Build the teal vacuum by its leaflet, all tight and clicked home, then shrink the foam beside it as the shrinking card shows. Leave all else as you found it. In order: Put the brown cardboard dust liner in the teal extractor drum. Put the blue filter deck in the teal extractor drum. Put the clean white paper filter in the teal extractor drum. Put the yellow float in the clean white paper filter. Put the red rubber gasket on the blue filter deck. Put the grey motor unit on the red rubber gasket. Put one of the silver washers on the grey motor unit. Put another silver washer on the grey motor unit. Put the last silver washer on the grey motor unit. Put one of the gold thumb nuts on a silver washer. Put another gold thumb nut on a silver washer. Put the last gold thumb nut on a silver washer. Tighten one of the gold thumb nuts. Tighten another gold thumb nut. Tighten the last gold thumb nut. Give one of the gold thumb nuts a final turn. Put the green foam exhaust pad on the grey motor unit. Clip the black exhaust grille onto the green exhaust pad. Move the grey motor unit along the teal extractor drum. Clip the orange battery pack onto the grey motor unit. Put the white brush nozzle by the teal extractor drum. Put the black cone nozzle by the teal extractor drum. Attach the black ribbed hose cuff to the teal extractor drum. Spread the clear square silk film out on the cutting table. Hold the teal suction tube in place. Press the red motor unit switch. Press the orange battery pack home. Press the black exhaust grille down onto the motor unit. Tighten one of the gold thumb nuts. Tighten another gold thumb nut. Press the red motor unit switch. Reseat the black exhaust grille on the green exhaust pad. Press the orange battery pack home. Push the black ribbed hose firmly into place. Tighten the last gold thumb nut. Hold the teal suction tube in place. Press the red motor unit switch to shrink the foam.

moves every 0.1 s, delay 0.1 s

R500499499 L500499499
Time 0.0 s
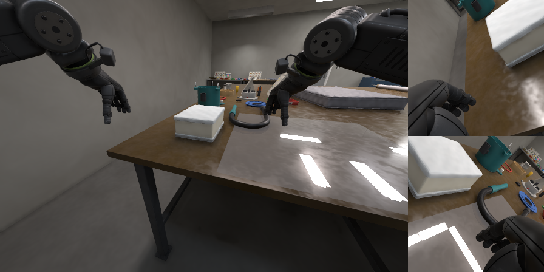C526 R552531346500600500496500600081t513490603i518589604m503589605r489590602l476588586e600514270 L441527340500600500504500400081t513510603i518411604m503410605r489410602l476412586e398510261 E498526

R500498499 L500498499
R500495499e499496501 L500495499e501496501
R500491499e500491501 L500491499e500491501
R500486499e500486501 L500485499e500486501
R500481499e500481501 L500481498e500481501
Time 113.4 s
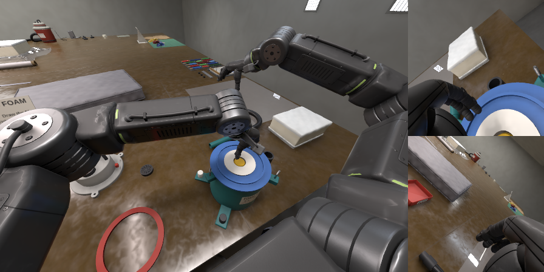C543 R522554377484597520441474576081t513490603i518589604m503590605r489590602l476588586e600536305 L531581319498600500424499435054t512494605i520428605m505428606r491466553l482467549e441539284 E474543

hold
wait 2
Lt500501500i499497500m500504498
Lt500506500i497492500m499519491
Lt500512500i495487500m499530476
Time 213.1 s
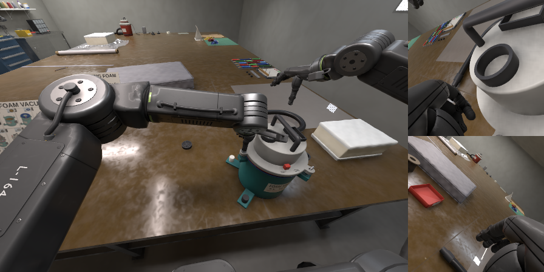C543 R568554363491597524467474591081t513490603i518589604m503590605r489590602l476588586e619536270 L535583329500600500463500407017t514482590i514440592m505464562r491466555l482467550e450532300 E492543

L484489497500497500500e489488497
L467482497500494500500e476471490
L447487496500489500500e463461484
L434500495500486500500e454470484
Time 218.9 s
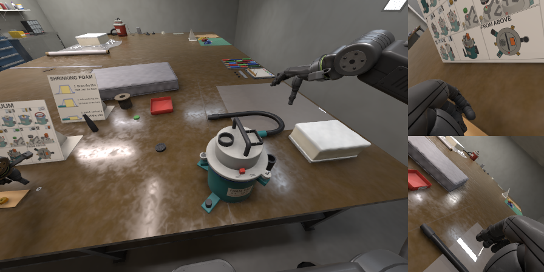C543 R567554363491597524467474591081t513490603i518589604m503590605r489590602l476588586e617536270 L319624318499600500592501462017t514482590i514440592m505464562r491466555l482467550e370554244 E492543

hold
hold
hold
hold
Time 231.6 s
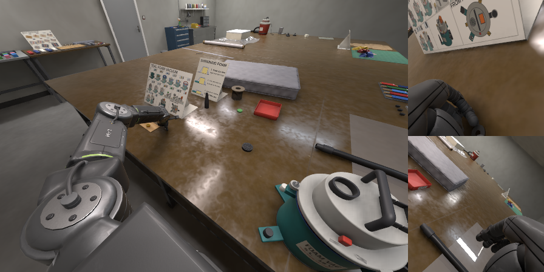C543 R642553277511597523540474588081t513490603i518589604m503590605r489590602l476588586e614536174 L438642419500600500539500408006t515475591i515449591m505462554r492465549l482465544e429563333 E536543

L500489499
L500486498
L500482498
L500480499
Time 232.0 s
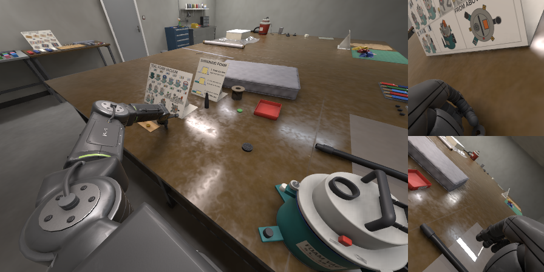C543 R642553277511597523540474588081t513490603i518589604m503590605r489590602l476588586e614536174 L438638419500600500539500408006t515475591i515449591m505462554r492465549l482465544e427561333 E536543

L500484499
hold
hold
hold
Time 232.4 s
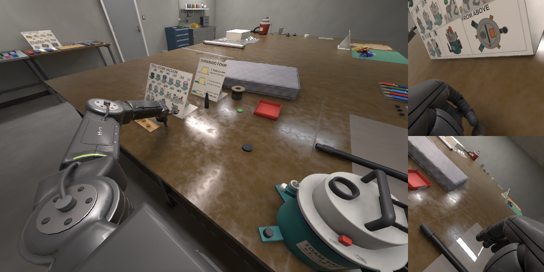C543 R642553277511597523540474588081t513490603i518589604m503590605r489590602l476588586e614536174 L438634419500600500539500408006t515475591i515449591m505462554r492465549l482465544e425559332 E536543

hold
L514489483500507500500
L529478466500514500500
L541471453501520500500
L545470447500522499500
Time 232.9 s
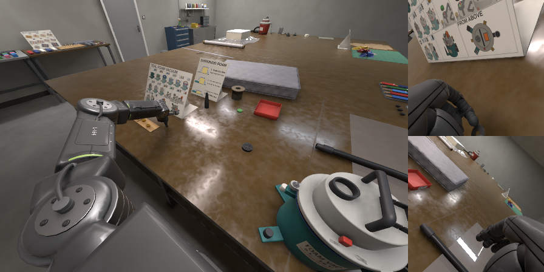C543 R642554277511597523540474588081t513490603i518589604m503590605r489590602l476588586e614536174 L442631415499600500533500406006t515474591i515450591m505462554r492465548l482465544e420557329 E536543

L547471446500523499500
L548472446499524499500
L548472446499524500500
L547472445499524500500
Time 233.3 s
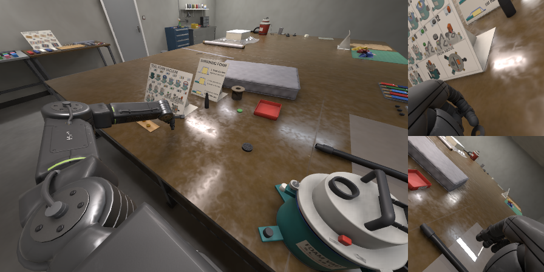C543 R642553277511597523540474588081t513490603i518589604m503590605r489590602l476588586e614536175 L458621398499600501508501400006t514475591i515450591m505462554r492465548l482465544e409555322 E536543

L547472445499524500500
L547472445499525499500
L547473445499524499500
L547473445499524499500
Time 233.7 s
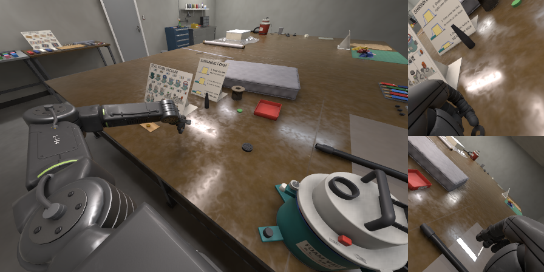C543 R642554277511597523540474588081t513490603i518589604m503590605r489590602l476588586e614536175 L474612379499600501480501402006t514475591i515450591m505462554r492465548l482465544e405555318 E536543

L548473445499524500500t501495498i500504499
Re500500501 L547473445499524500500e511490511
L547472445499525500500
L547472446500524500500
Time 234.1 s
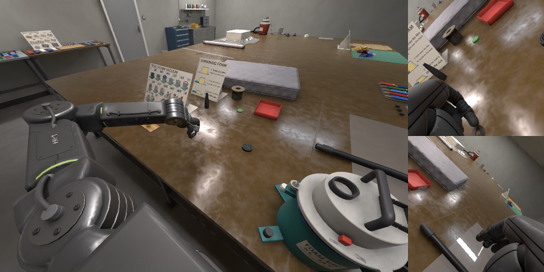C543 R642554277511597523540474588081t513490603i518589604m503590605r489590602l476588586e614536175 L491603361499600501454500411006t515474591i515450592m505462554r492465548l482465544e407553319 E536543

L547472446499524500500
L547473446499524500500
L547473445499524500500
L547473445499525499500e540474521
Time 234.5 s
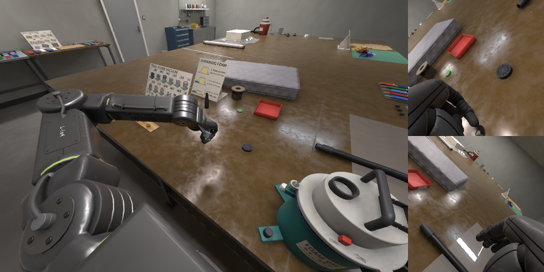C543 R642554277511597523540474588081t513490603i518589604m503590605r489590602l476588586e614536175 L509592341499600501428500430006t515474591i515449592m505462554r492465548l482465544e418546328 E536543

L547472445499524499500i501505497e545472520
L546472445499524500500e550471518
L546472445499524500500e554471515
L547473445499524500500e557471512
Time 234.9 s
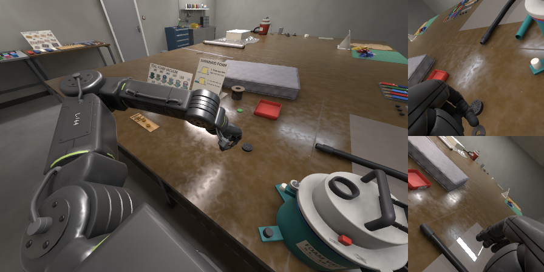C543 R642553277511597523540474588081t513490603i518589604m503590605r489590602l476588586e614536175 L523584325499600501414500450006t515474591i515450592m505462554r492465548l482465544e429539333 E536543

L547473445499524499500e559472507
L547473445500524499500
L546472445499524499500
L546472444499524499500
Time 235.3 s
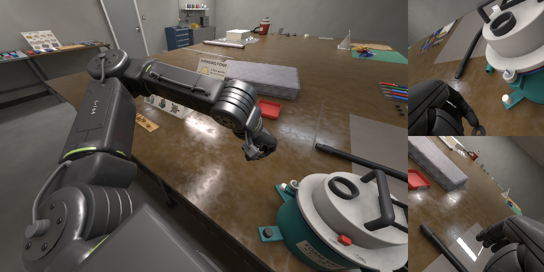C543 R642554277511597523540474588081t513490603i518589604m503590605r489590602l476588586e614536175 L539575307499600501403500476006t515474591i515450592m505462554r492465548l482465544e449529336 E536543

L546472445499524499500
L547472445499524499500e562483486
L547473445499524499500e562486481
L546474444499524499500e562490478
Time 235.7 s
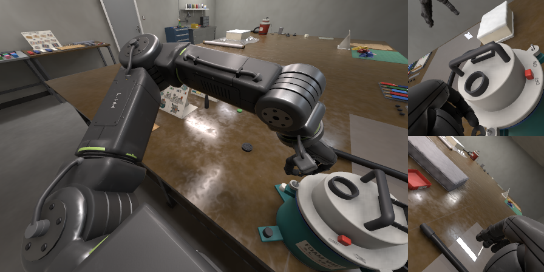C543 R642554277511597523540474588081t513490603i518589604m503590605r489590602l476588586e614536175 L555566288499600501400499503006t515474591i515450592m505462554r492465548l482465544e470522333 E536543

L546481444499525499500e563498476
L546491444499525499500e563505473
L544511448499523499500
L541529451499521499500
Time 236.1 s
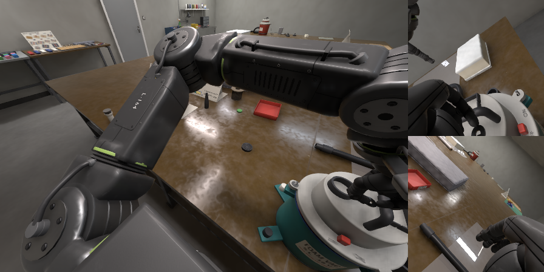C543 R642554277511597523540474588081t513490603i518589604m503590605r489590602l476588586e614536175 L571559270499600501405499532006t515474591i515450592m505462554r492465548l482465544e491520325 E536543

L538543455499520499500
L534550459500519498500
L525555470500513498500e535533481
L514555481500507498500
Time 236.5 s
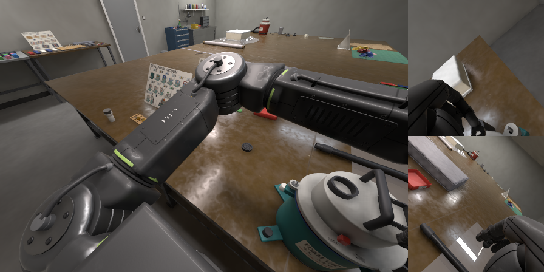C543 R642554277510597523540474588081t513490603i518589604m503590605r489590602l476588586e614536175 L585571254499600501416499554006t515474591i515450592m505462554r492465548l482465544e509530317 E536543

L505540491499503499500
L500521496
hold
L498502499500500499500
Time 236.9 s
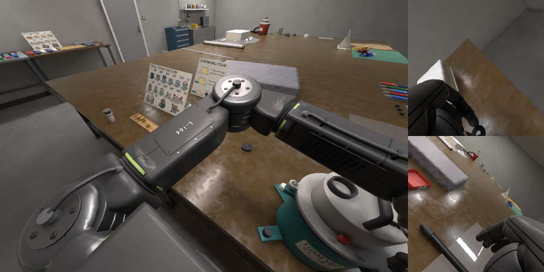C543 R641554277510597523540474588081t513490603i518589604m503590605r489590602l476588586e614536175 L589586250499600500419499559006t515474591i515450592m505462554r492465548l482465544e515537314 E536543

hold
hold
L499499500
hold
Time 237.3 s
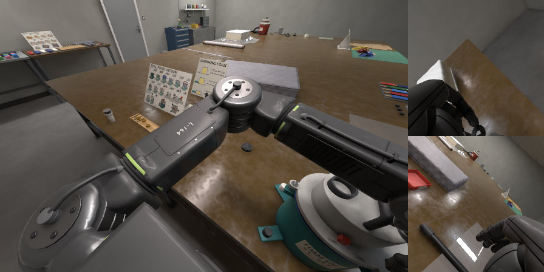C543 R642554277510597524540474588081t513490603i518589604m503590605r489590602l476588586e614536175 L589587250500600500419500559006t515474591i515450592m505462554r492465548l482465544e515538314 E536543

Lt499496498 E499500
E484500
E456500
E421500
E391500
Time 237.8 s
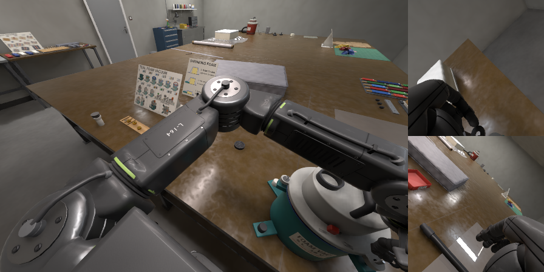C543 R636554292508597524531474592081t513490603i518589604m503590605r489590602l476588586e619536187 L586587259500600500414500551006t514475591i515450591m505462554r492465548l482465544e506538315 E530543

E370500
E362500
E369500
E389500
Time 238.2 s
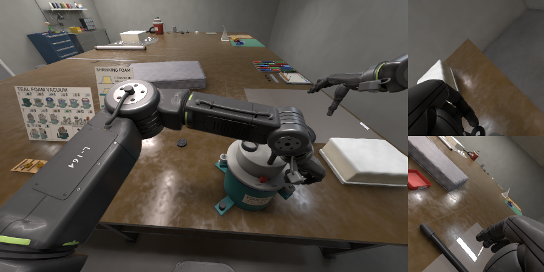C543 R583554354494597525478474594081t513490603i518589604m503590605r489590602l476588586e623536256 L557587300500600500400500498006t514475591i515450591m505462554r492465548l482465544e460538306 E499543

E420500
hold
hold
hold
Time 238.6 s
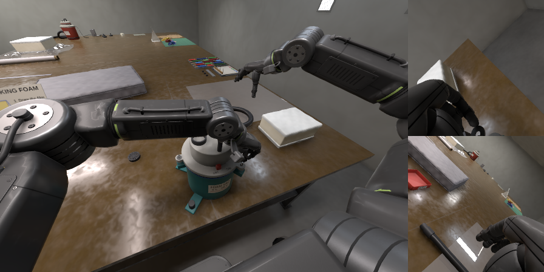C543 R536554374486597522448474581081t513490603i518589604m503590605r489590602l476588586e607536295 L531587315500600500406500465006t514475591i515450591m505462554r492465548l482465544e436538288 E479543

hold
hold
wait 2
L499503497
L498506496
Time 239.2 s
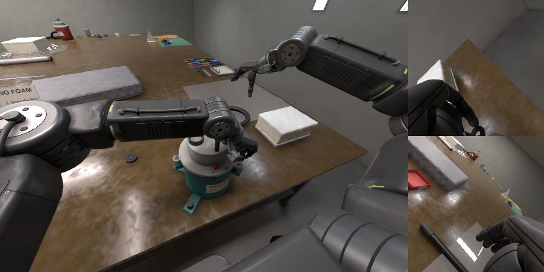C543 R535554375486597521447474581081t513490603i518589604m503590605r489590602l476588586e606536297 L530587315500600500407500464006t514475591i515450591m505462554r492465548l482465544e436538288 E479543

L498508496
L498507497e499511502
L499506498e499512502
L499505498e499513502
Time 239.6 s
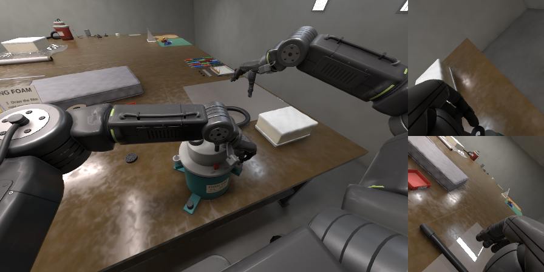C543 R535554375486597521447474581081t513490603i518589604m503590605r489590602l476588586e606536297 L529589315500600500407500463006t514475591i515450591m505462554r492465548l482465544e435539288 E479543

L499504498e501510502
L500504498
L500504499
hold
